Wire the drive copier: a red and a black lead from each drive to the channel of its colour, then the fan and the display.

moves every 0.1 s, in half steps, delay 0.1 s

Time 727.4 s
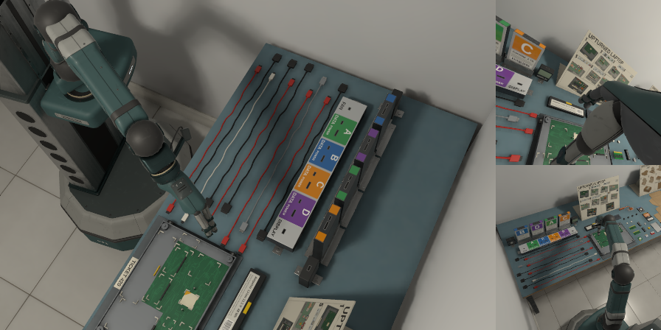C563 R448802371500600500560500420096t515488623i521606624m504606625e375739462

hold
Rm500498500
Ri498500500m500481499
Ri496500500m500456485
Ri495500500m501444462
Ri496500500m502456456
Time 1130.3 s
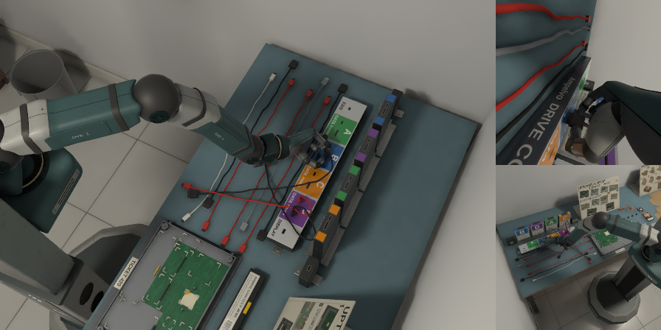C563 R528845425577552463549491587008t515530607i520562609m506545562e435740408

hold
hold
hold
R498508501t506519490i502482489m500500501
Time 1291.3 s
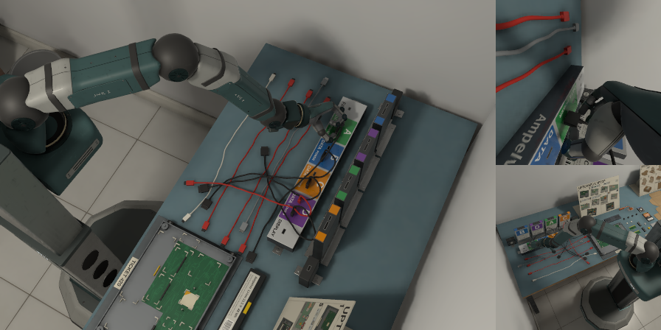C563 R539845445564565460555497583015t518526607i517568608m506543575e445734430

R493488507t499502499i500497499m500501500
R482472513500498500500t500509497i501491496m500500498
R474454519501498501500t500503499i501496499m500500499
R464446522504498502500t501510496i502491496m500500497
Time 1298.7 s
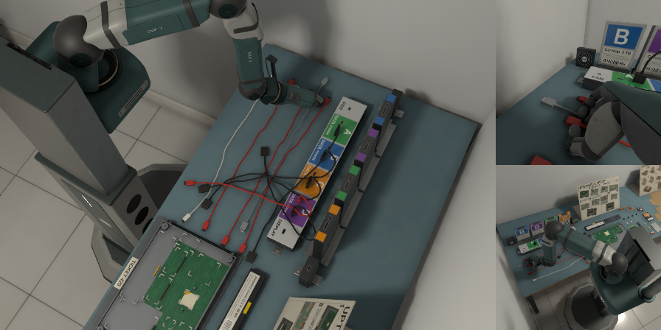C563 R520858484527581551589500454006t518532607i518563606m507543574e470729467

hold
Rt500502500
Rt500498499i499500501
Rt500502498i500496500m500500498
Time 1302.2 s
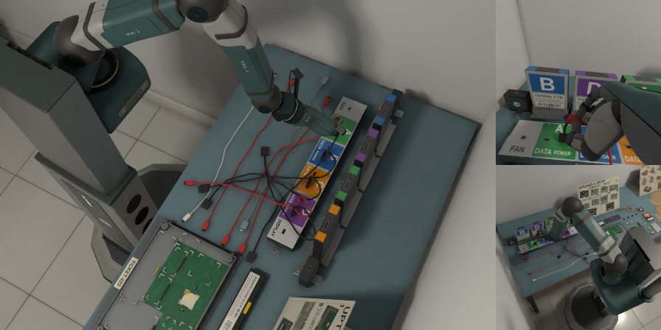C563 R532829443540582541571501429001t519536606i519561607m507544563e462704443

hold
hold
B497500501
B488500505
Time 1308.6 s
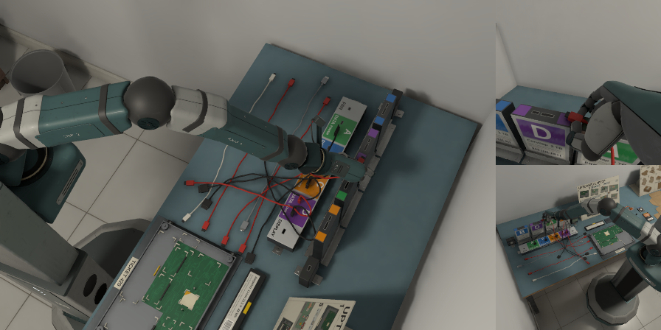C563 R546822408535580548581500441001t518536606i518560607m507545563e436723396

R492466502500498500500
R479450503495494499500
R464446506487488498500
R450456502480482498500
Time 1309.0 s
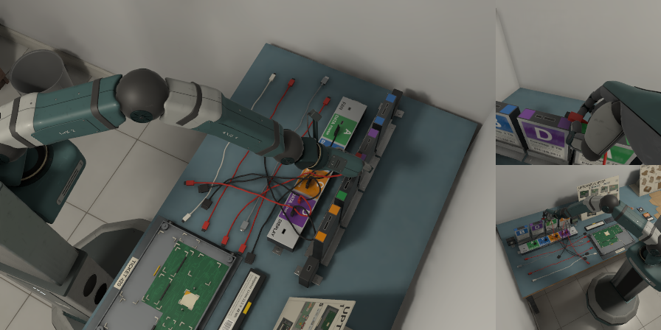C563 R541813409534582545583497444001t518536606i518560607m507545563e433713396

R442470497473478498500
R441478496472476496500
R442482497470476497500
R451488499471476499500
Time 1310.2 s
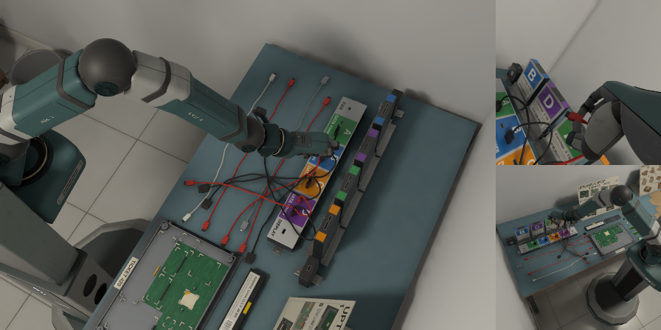C563 R522807408529596503596471505001t518536606i518560607m507545563e424696398

R506500510472476496500
R505500509472476496500
R507498508472476496500
R508498509471476494500
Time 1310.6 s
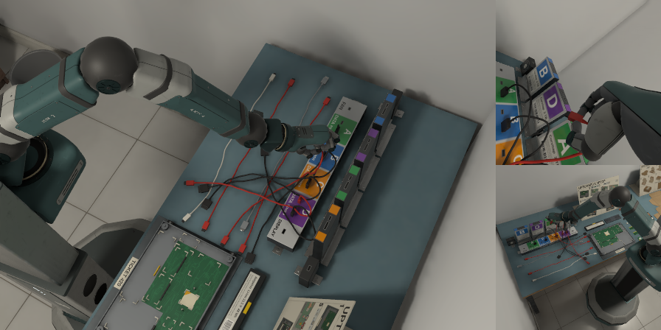C563 R523807409532594488592472527001t518536606i518560607m507545563e424697399

R506498510471476494500
R505496509471476494500
R507494508471478494500
R510496508471478494500
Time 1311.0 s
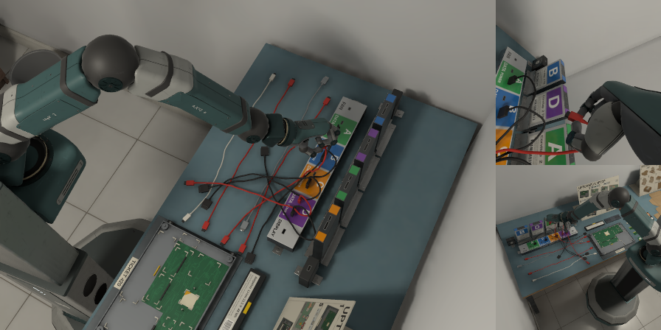C563 R525806410540588474584477549001t518536606i518560607m507545563e424698401

R511496510471478494500
R515496510471478494500
R521498511471478494500
R530500515471478494500
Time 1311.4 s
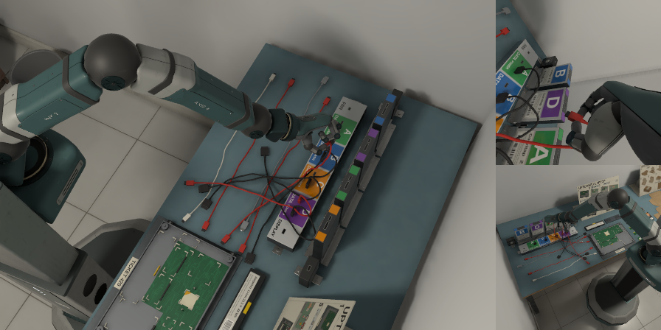C563 R529805412548579463574486566001t518536606i518560607m507545563e425699402

R539502518471478494500
R550504521470478493500
R558508523472478492500
R566510528472478492500
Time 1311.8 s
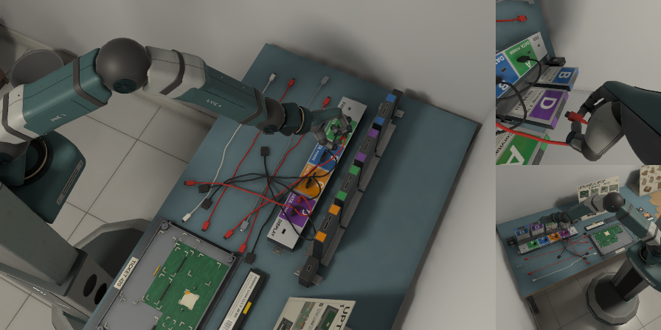C563 R540805416559568456561498579001t518536606i518560607m507545563e429707405

R571512532472478492500
R569516533472478492500
R560524529473480493500
R536534520482486494500
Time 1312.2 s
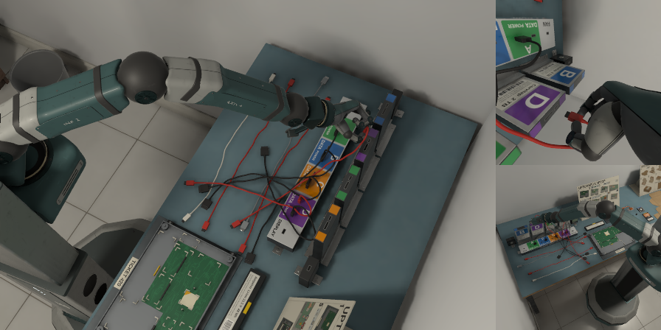C563 R555809422569555453548513587001t518536606i518560607m507545563e435723408

R513540511493494497500
R500526504
R499510503
hold
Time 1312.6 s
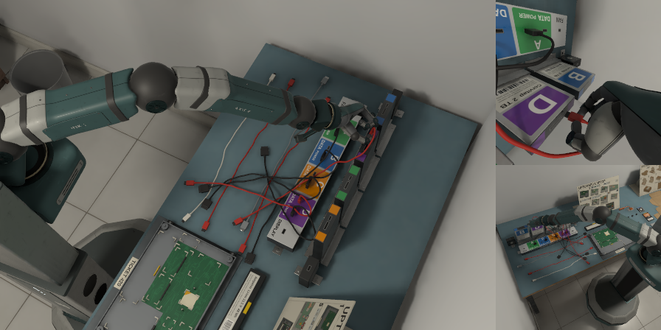C563 R556814423571553453546515588001t518536606i518560607m507545563e436729408

hold
hold
hold
R505492509500498500500
R511488522
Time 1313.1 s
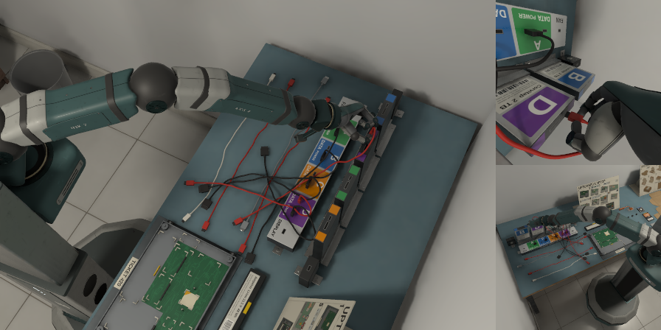C563 R557814424571553454546515588001t518536606i518560607m507545563e436729409

R517490536500496500500
R522496548500494500500
R521500550500494500500
R516500546500494500500
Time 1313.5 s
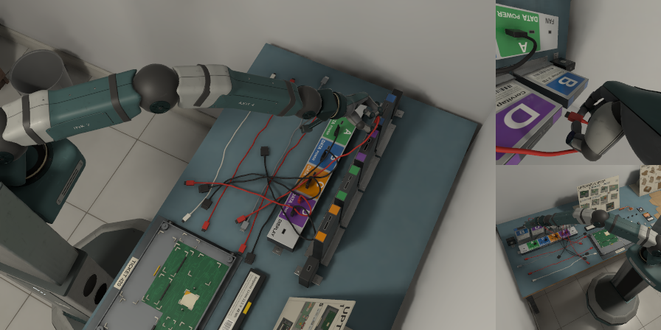C563 R561813433573553456542515589001t518536606i518560607m507545563e436736412

R509498530
hold
hold
hold
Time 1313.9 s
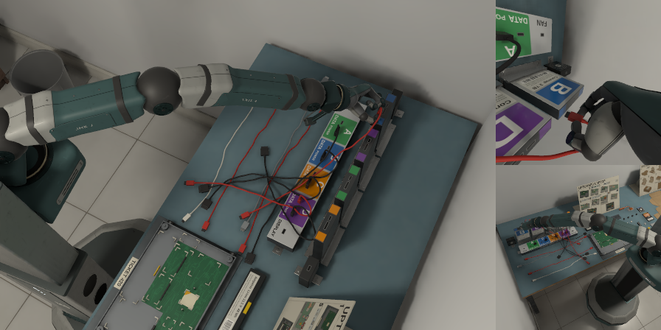C563 R562812436574553458541515590001t518536606i518560607m507545563e436739413

hold
hold
R501500502
hold
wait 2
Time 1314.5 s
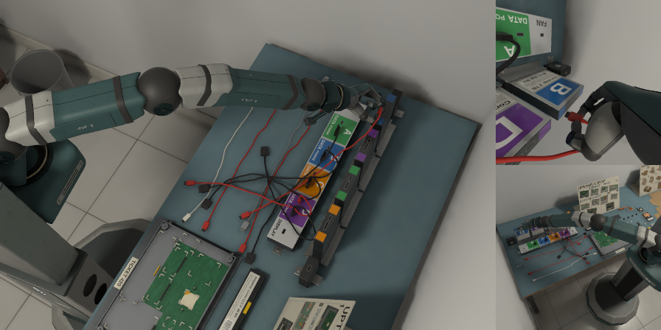C563 R562812437574553458541515590001t518536606i518560607m507545563e436740413

R498500501 B499500499
B490500499
B476500500
B465500501
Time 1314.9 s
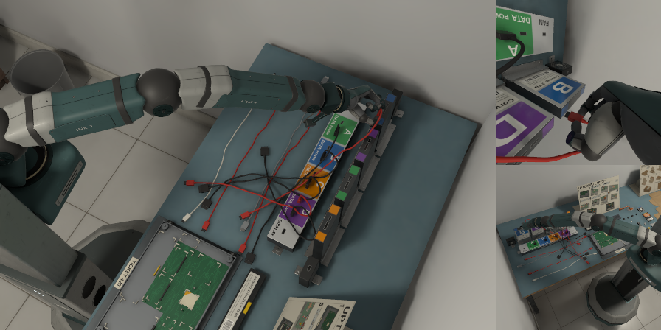C563 R561813432573553457541516590001t518536606i518560607m507545563e435740409

B464500502
B474500501
hold
hold
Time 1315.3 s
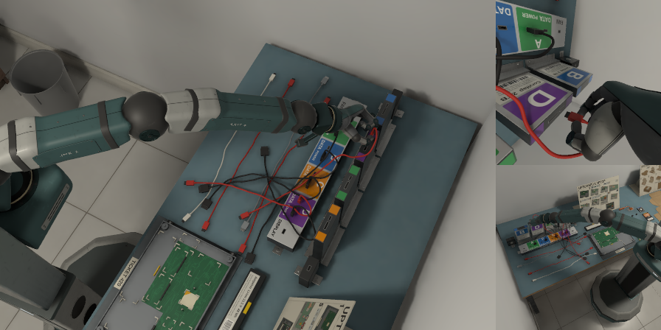C563 R556812421574553458541515590001t518536606i518560607m507545563e431740399

hold
hold
hold
hold
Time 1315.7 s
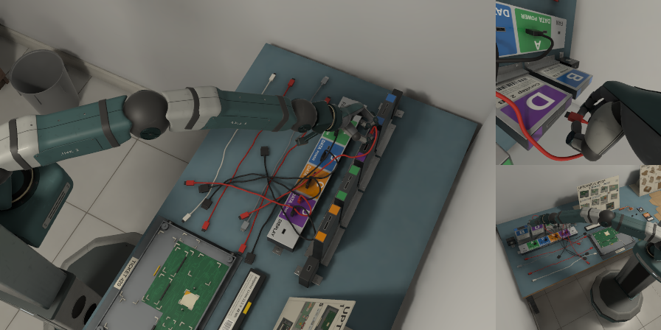C563 R557812422574553458541515590001t518536606i518560607m507545563e431740399

hold
hold
hold
R500506500
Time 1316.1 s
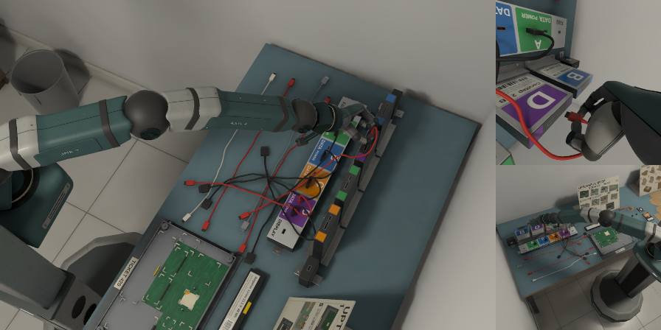C563 R557812422573553458541515590001t518536606i518560607m507545563e431740399

R500514500
hold
hold
hold
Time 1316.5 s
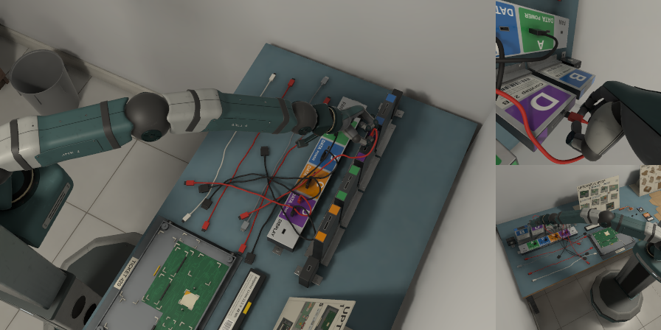C563 R557814422573553457541515590001t518536606i518560607m507545563e431741399

hold
R498502501
R498504501
R500504500
R500504500
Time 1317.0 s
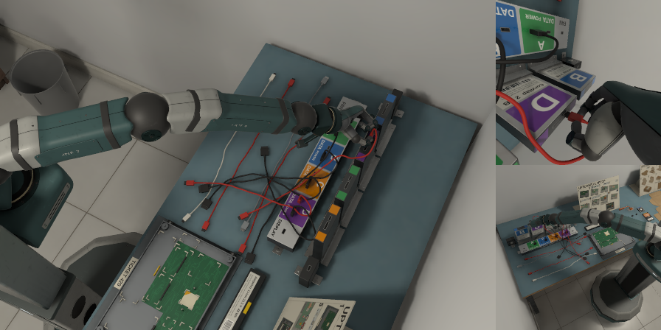C563 R557815422573553458541515590001t518536606i518560607m507545563e431742399

R497502499
R496502498
R496502498
R498500497
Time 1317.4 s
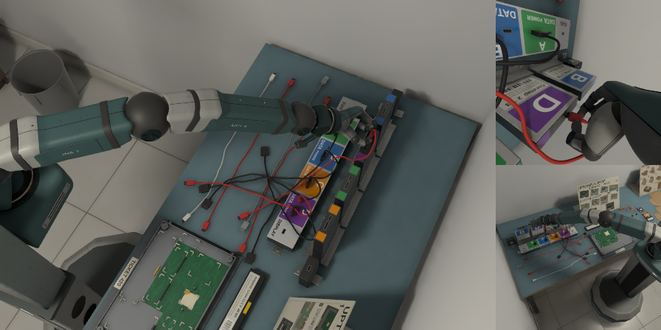C563 R556815422573553457541515590001t518537606i518560607m507545563e431741399

hold
R500500500
hold
R499500503
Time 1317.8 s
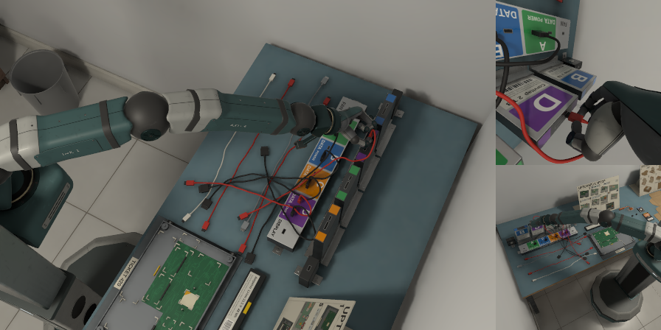C563 R556815422573553457541515590001t518537606i518560607m507545563e431741399

R500500504
R500500504
R502500503
R502500503
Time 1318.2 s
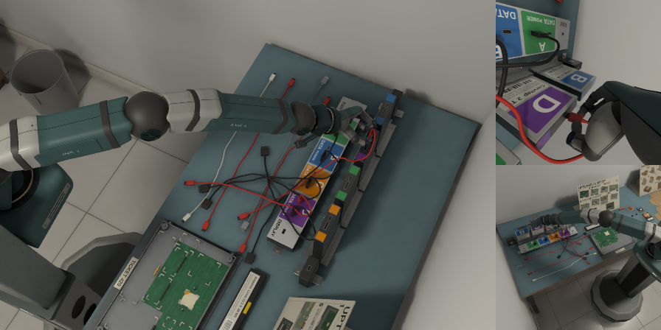C563 R556815422573553458541515590001t518536606i518560607m507545563e431741399

R502500503
R502502503500500500500
hold
hold
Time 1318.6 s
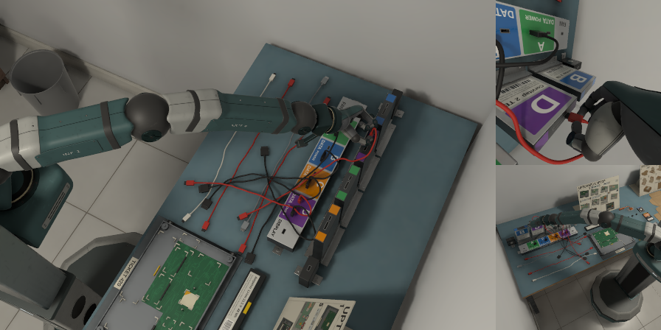C563 R557815423574553458541515590001t517536606i518560607m507545563e431742399

hold
R502500499
R501498497502502503500
hold
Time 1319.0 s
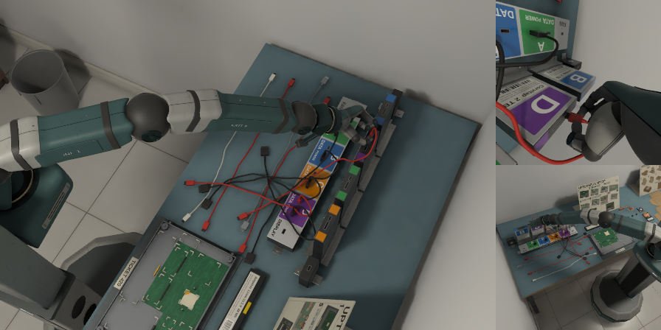C563 R557815422573554458541515590001t517536606i518560607m507545563e431742399

R503500498502502503500
hold
R502502499
hold
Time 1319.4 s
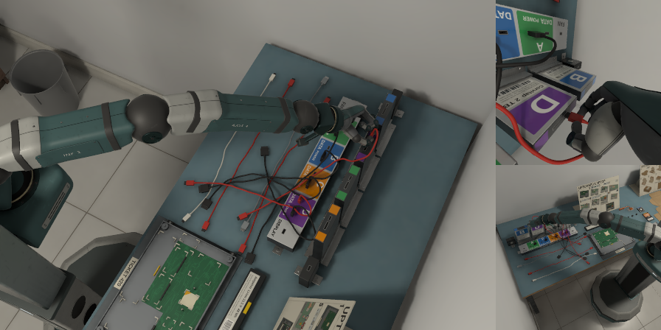C563 R557815422571556457542515590001t518536605i518560607m507545563e431744399

R501502502
R501502502502502499500
R501502502503502498500
hold
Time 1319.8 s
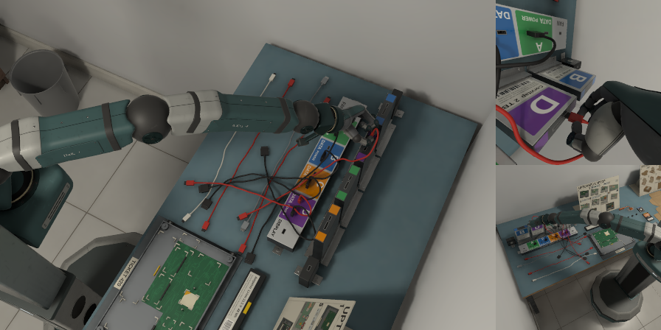C563 R557815422571556458542514590001t517536605i518560607m507545563e431744399

hold
R500502500503502498500
R498500501506504494500
R498500501508504493500
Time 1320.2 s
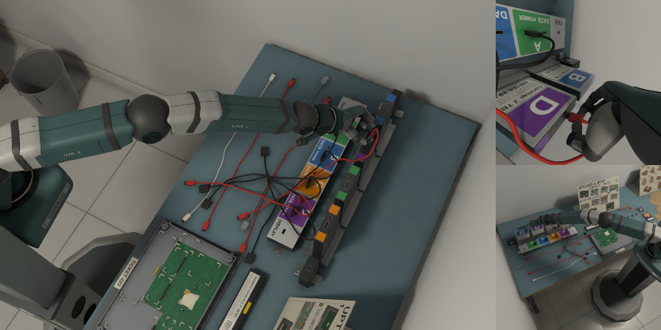C563 R557815422572555458544511589001t517536606i518560607m507545563e431743399

R500502500508504493500
R499504498508504493500
R499504498509504495500
R499504498507504496500
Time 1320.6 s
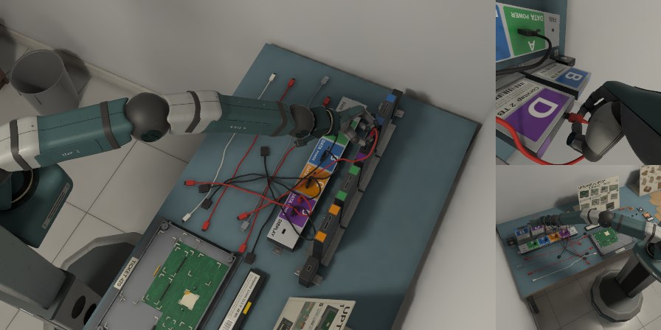C563 R557815422573554459546503588001t517536606i518560607m507545563e431741399

hold
R500504500502500499500
Rt503508496
hold
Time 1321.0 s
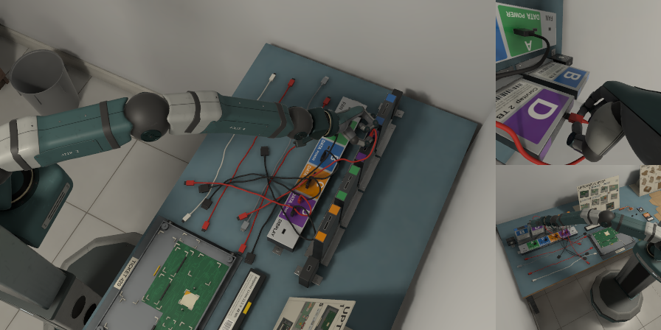C563 R557815422574554460547501588001t517536606i518560607m507545563e431741399

R502504499500500500500
hold
Rt503510495i501492496
R500506500505502497500t503512494i502490495
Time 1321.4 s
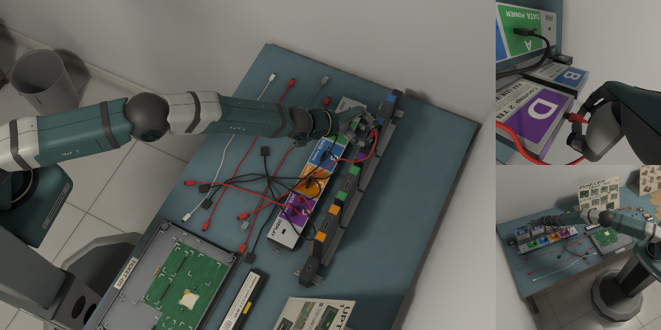C563 R557815422574554460547501588001t517536605i518560607m507545563e431741399

R499508498509504495500
R499510498510504494500
R499510498510504494500t504512494
R499510498
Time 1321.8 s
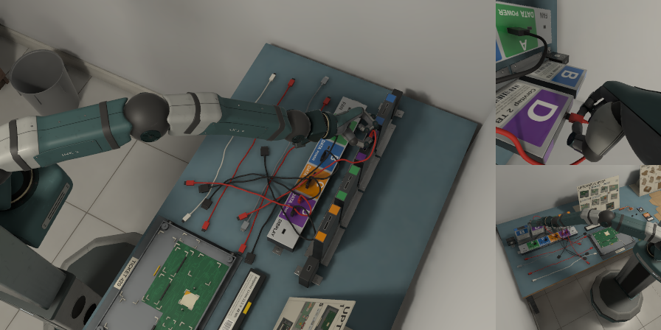C563 R556816422575554461550493586001t516536605i518559607m507545563e431741399

hold
hold
hold
hold
